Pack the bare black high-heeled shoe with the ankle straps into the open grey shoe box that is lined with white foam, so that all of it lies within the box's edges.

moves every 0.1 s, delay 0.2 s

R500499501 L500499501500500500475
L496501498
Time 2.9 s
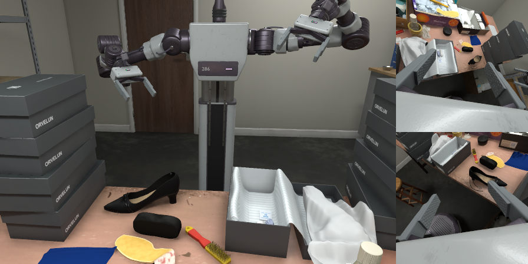C521 R447560503556556439427498431104e387544598 L574517465445555437417474550104e656505543

L489505493
L478510486499501498500
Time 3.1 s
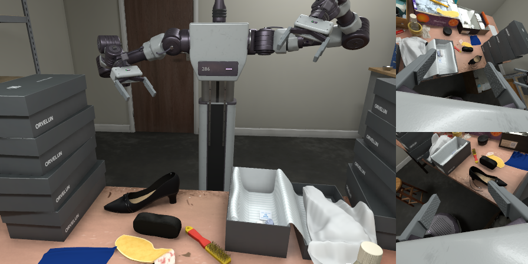C521 R447560503556556439427498431104e387544598 L573517465445555437417474550102e656505542

L468515480498502496500
L461520477496503493500
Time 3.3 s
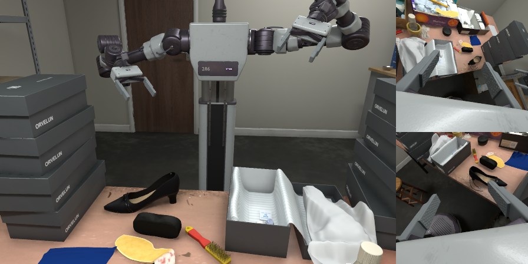C521 R447560503556556439427498431104e387544598 L570519463445555437417475550086e655505540

L458523477495505491500
L456525479494507488500
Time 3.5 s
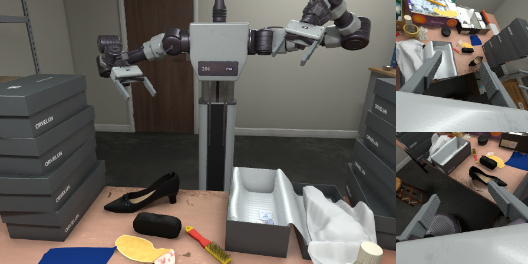C521 R447560503556556439427498431104e387544598 L563523458446556437417479552079e651505533

L456526481493508486500
L456527485492508486500
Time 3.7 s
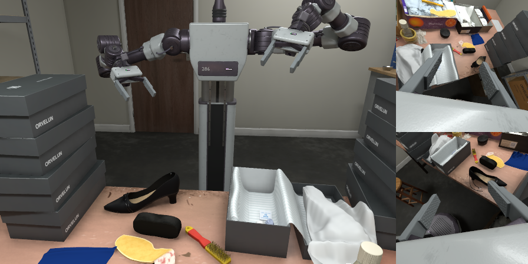C521 R447560503556556439427498431104e387544598 L554528453448558438418487556079e644505524

L455530488492508485500e457502465
L456531491493509485500e455503468
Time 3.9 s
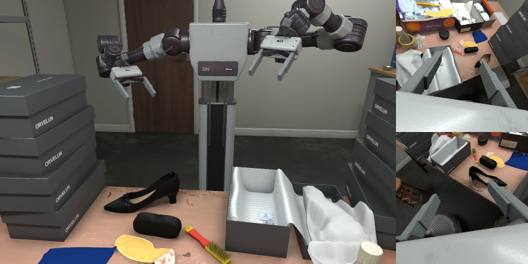C521 R447560503556556439427498431104e387544598 L544534448450560438421498562079e636506515

L457531493493510485500e455504472
L458533497493510484500
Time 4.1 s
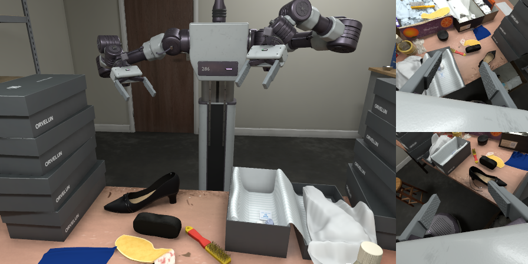C521 R447560503556556439427498431104e387544598 L534540446453562438426510566079e627506507

L459533500493510484500
L460534504494510484500
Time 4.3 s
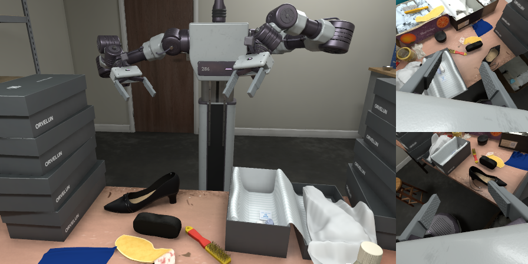C521 R446560503556556439427498431104e387544598 L525547444455565438433521571079e618507501

L462535507494511485500
L463535509494511485500
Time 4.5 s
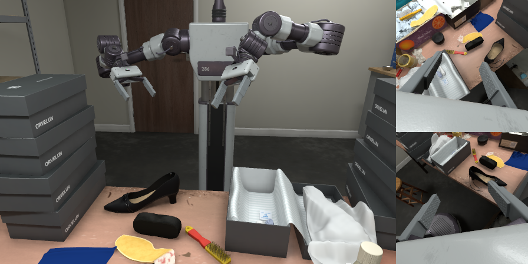C521 R446560503556556439427498431104e387544598 L516555444459567438441532574079e608508496

L464535511495511485500
L464536513495511485500
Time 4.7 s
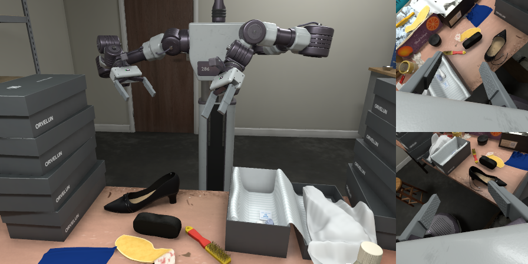C521 R446560503556556439427498431104e387544598 L508562445461569439452541577079e598510493

L465536514495511485500
L466537515496512485500
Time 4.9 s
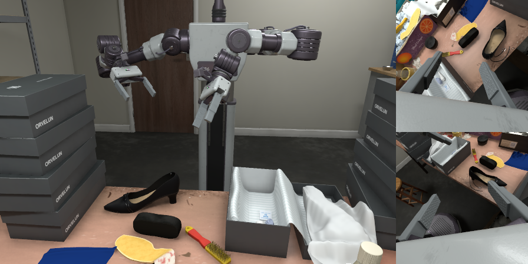C521 R446560503556556439427498431104e387544598 L500570447465571439463549579079e588512490

L468537515496512485500
L469539515496512485500
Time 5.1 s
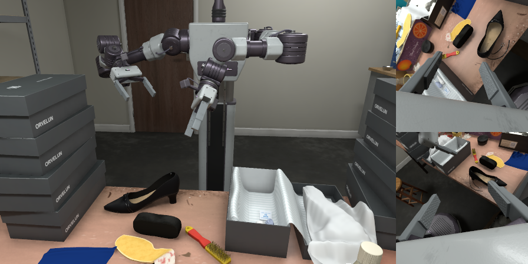C521 R446560503556556439427498431104e387544598 L492578450468573440476555580079e577515490

L469539514497512486500
L470539511497510488500
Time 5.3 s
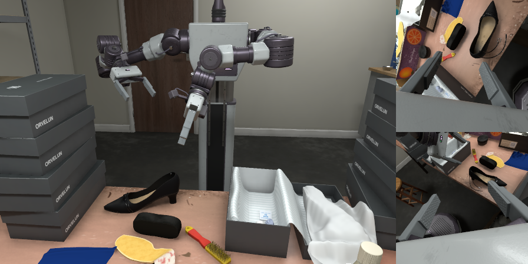C521 R446560503556556439427498431104e387544598 L485587453471575441490559580079e567518490

L472540507498507492500
L479534502499504496500
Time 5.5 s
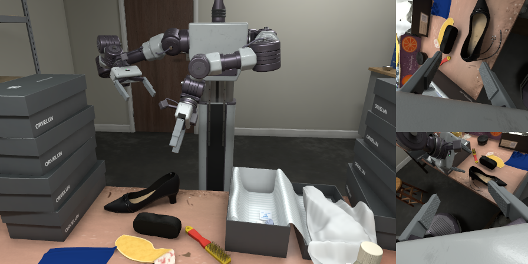C521 R446560503556556439427498431104e387544598 L478595455474577442503561579079e557521491

L487526498
L494515497
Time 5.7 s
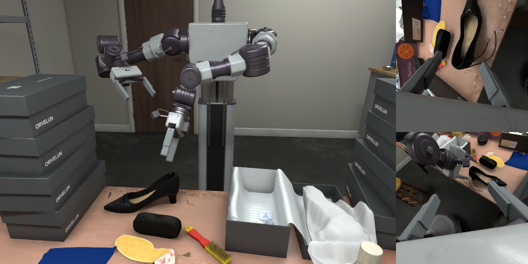C521 R446560503556556439427498431104e387543598 L472604456475577442510562578079e549526494

L499505499
hold
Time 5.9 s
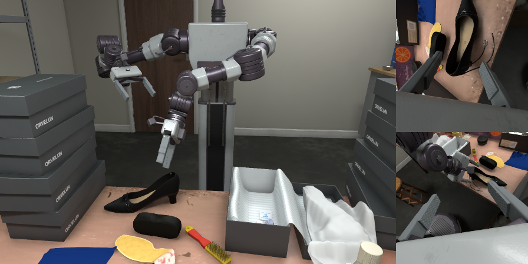C521 R446560503556556439427498431104e387543598 L469609455476578442511562578079e545529496

L502499501500500500500
hold
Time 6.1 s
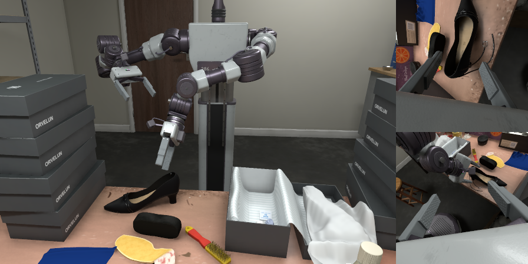C521 R447560503556556439427498431104e387543598 L469610455475577442511562578079e544530496

L500502498
L498508493
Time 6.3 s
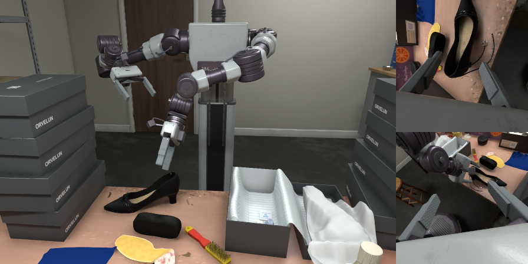C521 R446560503556556439427498431104e387543598 L469610455475578442511562578079e544530496

L496515488
L495520484
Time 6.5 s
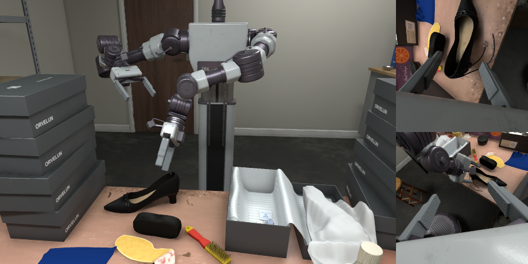C521 R446560503556556439427498431104e387543598 L469611454476578442511562578079e544530496

L494522484500499500500
L495521484
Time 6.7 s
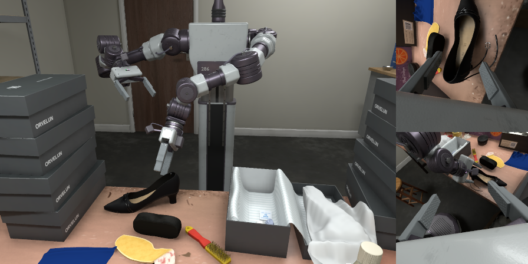C521 R446560503556556439427498431104e387543598 L468615451476578442511562578079e543532497

L495517488
L497512490
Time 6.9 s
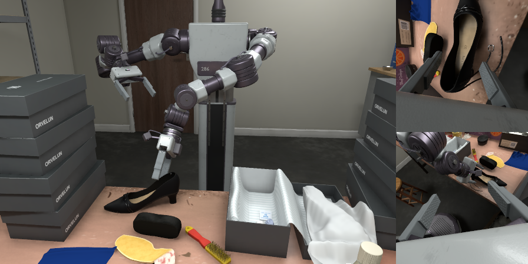C521 R446560503556556439427498431104e387543598 L466620447476578442510561578079e540535499

L497510493
L498508494
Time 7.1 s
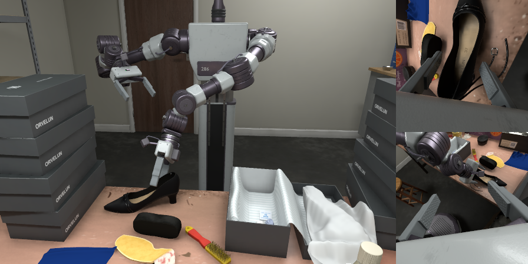C521 R446560503556556439427498431104e387543598 L465624444476578442510561578079e536538502

L499505497
L500501499
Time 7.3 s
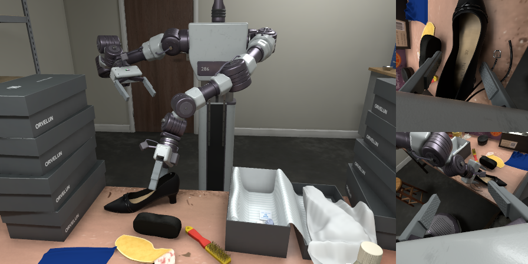C521 R446560503556556439427498431104e387543598 L464626443476578442510562578079e534540503

L501499501
L502499501
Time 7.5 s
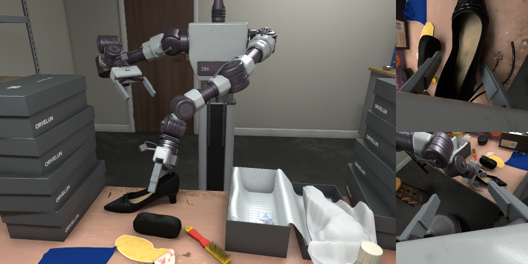C521 R446560503556556439427498431104e387543598 L464627442476578442510562578079e533541505

L502499501500500500460
L502499501500500500460
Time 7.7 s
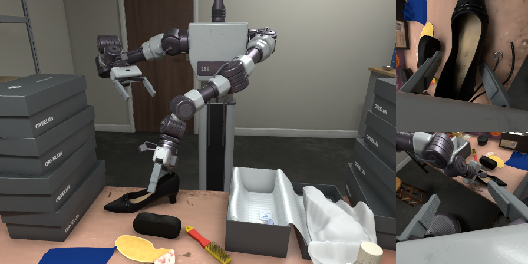C521 R446560503556556439427498431104e387543598 L464627442476578442510562578079e532541505

L501499501500500500460
L501498501500500500460
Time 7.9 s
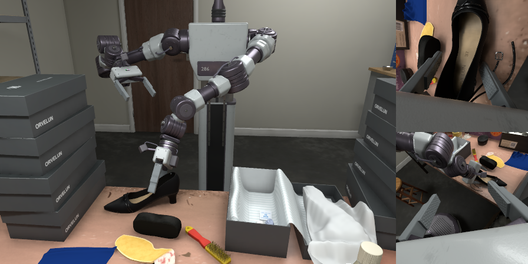C521 R446560503556556439427498431104e387543598 L464627442476578442510562578076e533541505

L501498502500500501460
L501498502500500501490
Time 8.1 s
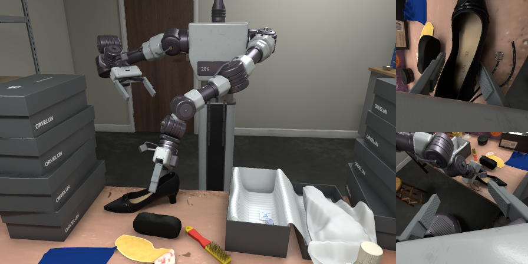C521 R446560503556556439427498431104e387543598 L464627441476578442510562578065e532541505

L502498501499500500490
L501498501499500500490
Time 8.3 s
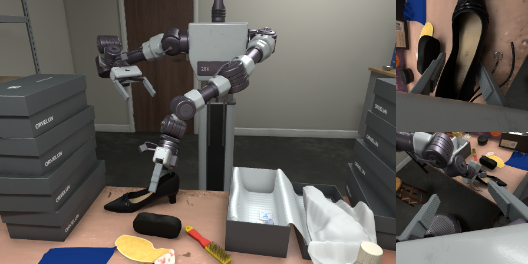C521 R446560503556556439427498431104e387543598 L464627442476578442510561578063e533541505

L501498502500500500490
L501498502500500500490
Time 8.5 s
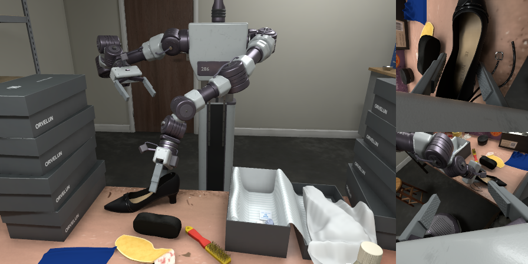C521 R446560503556556439427498431104e387543598 L464627441476578441510562578061e533541505

hold
L502494501
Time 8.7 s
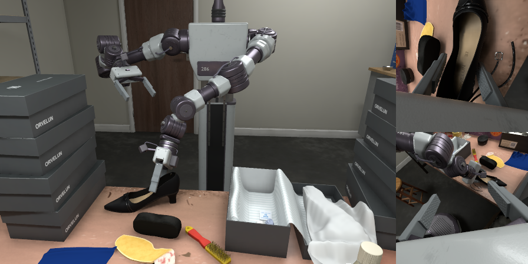C521 R446560503556556439427498431104e387543598 L464627442476578442510562578059e533541505

L502487501500500500490
L502477500
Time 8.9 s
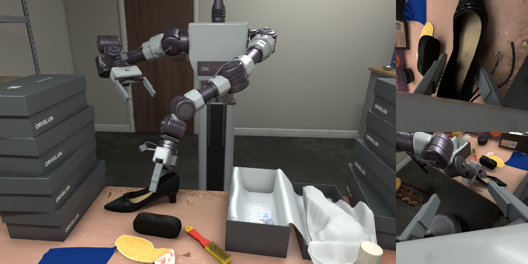C521 R446560503556556439427498431104e387543598 L464627442476578442510562578058e533541505

L503466501500500501500
L506456500501497503500
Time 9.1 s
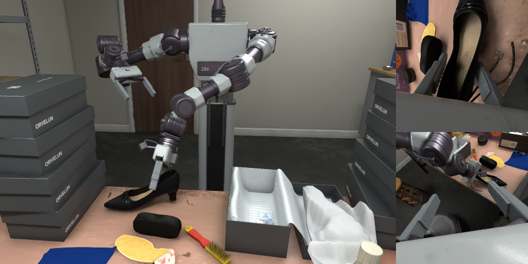C521 R446560503556556439427498431104e387543598 L464624442476578442510562578058e533540504

L509449499502492505500
L514445497503487508500
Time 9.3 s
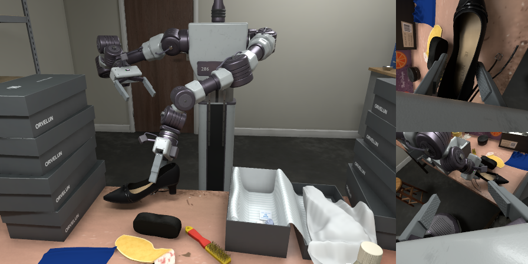C521 R446560503556556439427498431104e387544598 L464616442476578442509562578057e535535501

L519444496504483511500
L525446494505481512500
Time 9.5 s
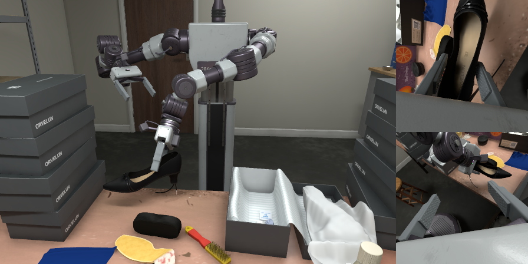C521 R446560503556556439427498431104e387544598 L466605441477578441501560580057e539529498

L530449492505481512500
L536453491505481512500
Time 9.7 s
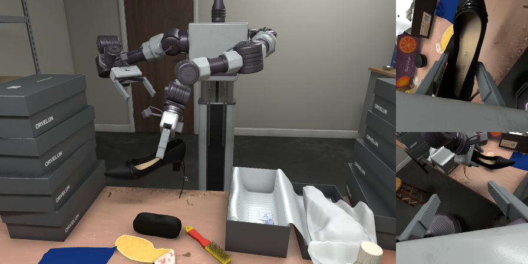C521 R446560503556556439427498431104e387544598 L470594440478578441486557581057e544523496

L541457490505480513500
L546462488505480513500
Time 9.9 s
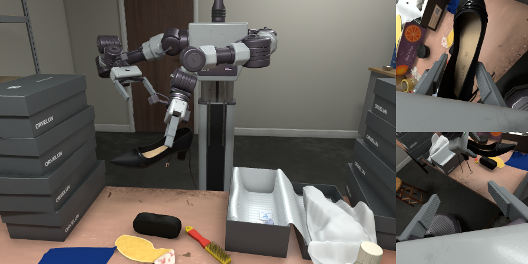C521 R446560503556556439427498431104e387544598 L477584438479578441470553580057e549519493

L549467487505480512500e537479496
L552473487504480512500e538471497
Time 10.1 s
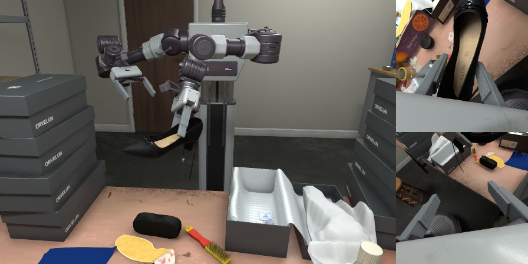C521 R446560503556556439427498431104e387544598 L486575436480578441454546576057e557515491

L554478487504480512500e541471500
L556483486504481513500e544483501
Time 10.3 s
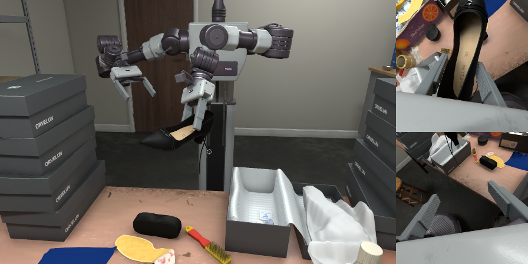C521 R447560503556556439427498431104e387544598 L496569433482578440440539570057e565511490

L557486485504481513500e544489503
L557491485504481512500e541493505
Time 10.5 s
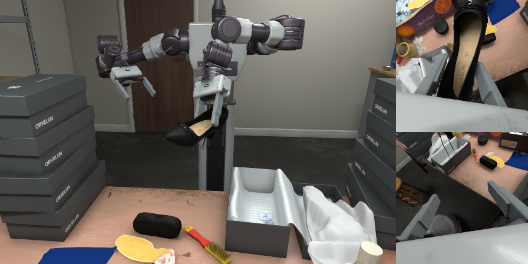C521 R446560503556556439427498431104e387544598 L507565430483578440427531561057e574504490

L556493485503481512500e539498506
L552496487502485510500
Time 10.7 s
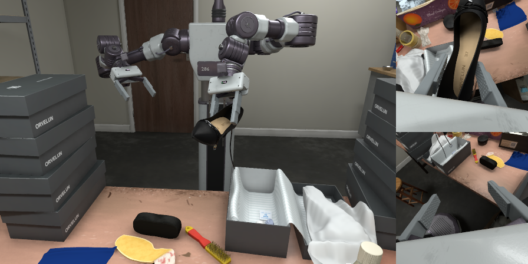C521 R447560503556556439427498431104e387544598 L519562427484579440417522551057e584502491

L546498489501490506500
L537499491501494503500
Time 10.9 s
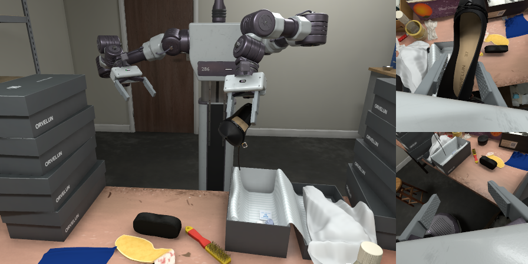C521 R447560503556556439427498431104e387544598 L531561423486579440409513539057e593501492

L526499494500497502500
L515499497
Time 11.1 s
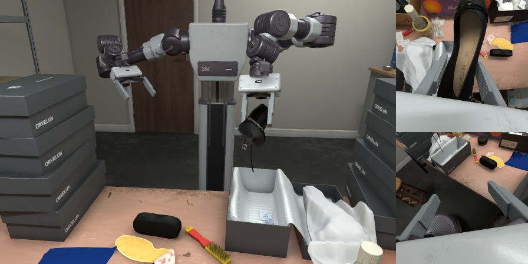C521 R447560503556556439427498431104e387544598 L540562421487579440406510534057e600502494

hold
hold
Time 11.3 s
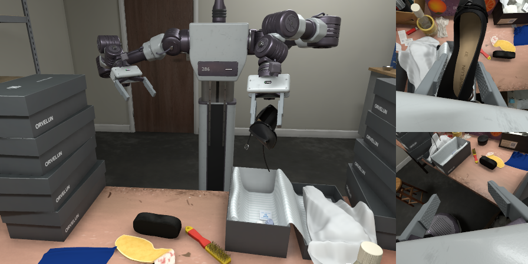C521 R447560503556556439427498431104e387544599 L545562420487579440406508532057e604503495

hold
hold
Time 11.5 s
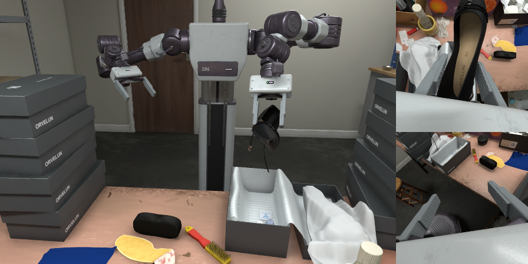C521 R447560503556556439427498431104e387544599 L545562420486579440406508532057e605503496

L502498502
hold
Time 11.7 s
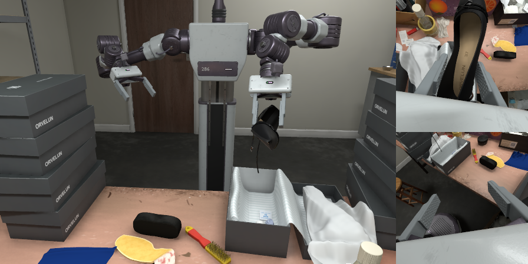C521 R446560503556556439427498431104e387544599 L545562420487579440406509532057e605503496

L502497502
hold
